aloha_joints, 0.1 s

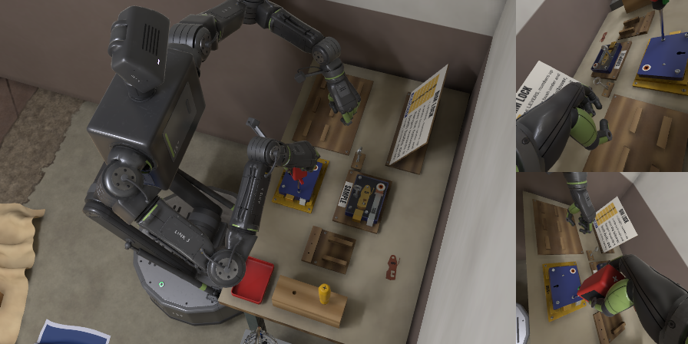R joints 62 16 -68 117 46 -86 41, 390 69 198, -1 0 -100, 69 73 -1, 36, tips 19 21 124, 23 72 126, 6 71 125, -10 43 56, -22 42 51. L joints 13 63 -19 107 75 -58 -20, 437 319 90, 0 1 -100, -76 65 1, 11, tips 18 -29 106, 18 -66 108, 6 -43 74, -10 -40 66, -21 -39 60. Torso joints 445. Base. Camera 670 -725 1755, -22 42 -88, 94 33 -7
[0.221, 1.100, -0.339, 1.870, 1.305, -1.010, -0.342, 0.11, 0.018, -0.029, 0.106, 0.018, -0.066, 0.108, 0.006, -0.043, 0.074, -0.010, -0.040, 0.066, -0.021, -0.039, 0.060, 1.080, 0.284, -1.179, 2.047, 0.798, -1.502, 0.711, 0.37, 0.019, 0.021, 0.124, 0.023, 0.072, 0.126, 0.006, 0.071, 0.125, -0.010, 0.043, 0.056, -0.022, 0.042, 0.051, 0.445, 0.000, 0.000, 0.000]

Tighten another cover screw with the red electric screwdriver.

[0.219, 1.102, -0.338, 1.871, 1.306, -1.009, -0.342, 0.12, 0.018, -0.028, 0.107, 0.018, -0.066, 0.108, 0.006, -0.044, 0.074, -0.010, -0.040, 0.066, -0.022, -0.039, 0.059, 1.091, 0.289, -1.164, 2.052, 0.830, -1.491, 0.679, 0.21, 0.023, 0.057, 0.111, 0.022, 0.053, 0.120, 0.005, 0.053, 0.119, -0.011, 0.043, 0.056, -0.022, 0.042, 0.051, 0.445, 0.000, 0.000, 0.000]
